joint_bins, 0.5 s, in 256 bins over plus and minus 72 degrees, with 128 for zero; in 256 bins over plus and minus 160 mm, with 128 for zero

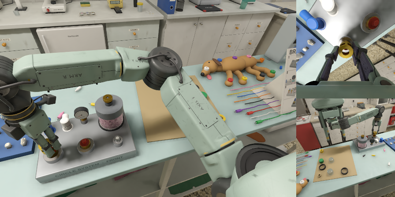R joints -11 110 -83 89 -70 97 141, 511 451 111, 0 0 -100, -63 -77 0, 38. Torso joints 617. Base. Camera 192 255 558, 68 -24 -69, -28 -96 5

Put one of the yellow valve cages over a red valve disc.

128 128 128 129 128 127 128 79 128 128 128 128
